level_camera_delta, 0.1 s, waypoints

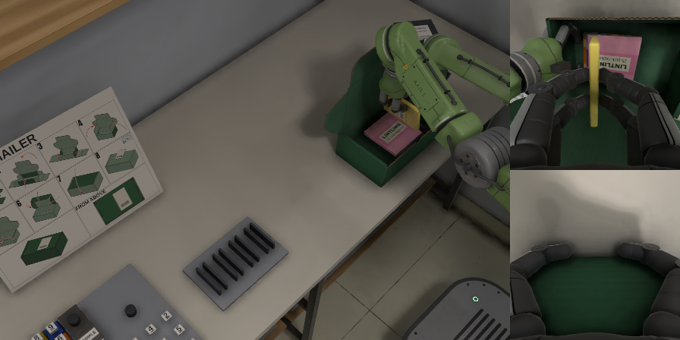R 454 1236 1107, -1 100 -1, 70 0 -72, 48, tips 19 -32 131, 18 32 131, -18 32 130, -18 -33 130. L 365 1073 1026, 25 94 23, -68 34 -65, 5, tips 19 9 146, 18 -12 146, -18 -11 146, -18 10 146. Base. Camera 1237, 0 80 60, 100 0 0

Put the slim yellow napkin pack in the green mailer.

R502513498500502498501t500499501i500501500m500498505r500497503 L508528511501500500495t500490496i500515493m500513495r500490496 B500500500
